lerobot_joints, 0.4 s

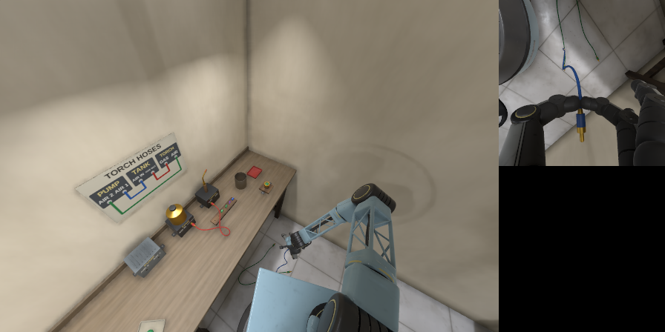R joints 21 94 23 107 31 -35 -77, 516 52 539, 17 3 -99, 90 41 17, 0, tips 0 -14 158, 30 95 176, 0 7 162, -30 94 177. Torso joints 660. Base. Head 15 45. Camera 19 224 1814, 68 19 -71, 27 -96 0
{"j1.pos": 21.5, "j2.pos": 94.5, "j3.pos": 22.6, "j4.pos": 107.5, "j5.pos": 30.5, "j6.pos": -34.8, "j7.pos": -76.7, "grip.pos": 0, "thumb_x.pos": 0.0, "thumb_y.pos": -14.4, "thumb_z.pos": 158.3, "index_x.pos": 30.3, "index_y.pos": 94.7, "index_z.pos": 176.0, "middle_x.pos": 0.0, "middle_y.pos": 6.6, "middle_z.pos": 161.6, "ring_x.pos": -30.3, "ring_y.pos": 94.3, "ring_z.pos": 176.6, "t1.pos": 659.5, "forward.pos": 0.0, "left.pos": 0.0, "turn_left.pos": 0.0, "pan.pos": 15.4, "tilt.pos": 44.9}

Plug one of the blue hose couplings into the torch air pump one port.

{"j1.pos": 18.9, "j2.pos": 91.7, "j3.pos": 21.0, "j4.pos": 107.2, "j5.pos": 31.4, "j6.pos": -32.0, "j7.pos": -76.0, "grip.pos": 0, "thumb_x.pos": 0.0, "thumb_y.pos": -2.2, "thumb_z.pos": 150.9, "index_x.pos": 30.3, "index_y.pos": 94.2, "index_z.pos": 176.2, "middle_x.pos": 0.0, "middle_y.pos": -13.9, "middle_z.pos": 147.2, "ring_x.pos": -30.3, "ring_y.pos": 94.2, "ring_z.pos": 176.7, "t1.pos": 659.5, "forward.pos": 0.0, "left.pos": 0.0, "turn_left.pos": 0.0, "pan.pos": 15.3, "tilt.pos": 45.0}
